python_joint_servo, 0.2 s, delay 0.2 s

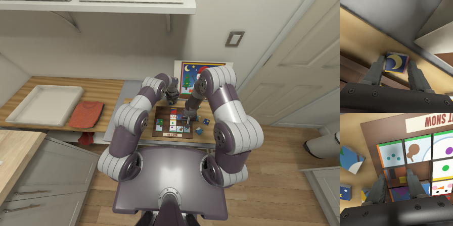R joints -16 26 37 104 0 13 16, 371 -100 42, 0 0 -100, 0 100 0, 44. L joints -20 58 24 51 0 48 -139, 553 14 31, 0 0 -100, 36 -93 0, 53. Torso joints 714. Base. Camera 11 3 774, 51 3 -86, 5 -100 0
right.servo_j([-0.281, 0.448, 0.649, 1.811, 0.000, 0.233, 0.284])
right.gripper.move(0.044)
left.servo_j([-0.342, 1.004, 0.410, 0.893, -0.001, 0.830, -2.431])
left.gripper.move(0.053)
torso.move(0.714)
base.move(0.000, 0.000, 0.000)

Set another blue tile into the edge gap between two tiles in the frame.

right.servo_j([-0.280, 0.452, 0.653, 1.810, 0.000, 0.223, 0.282])
right.gripper.move(0.059)
left.servo_j([-0.341, 1.009, 0.410, 0.890, -0.001, 0.828, -2.430])
left.gripper.move(0.038)
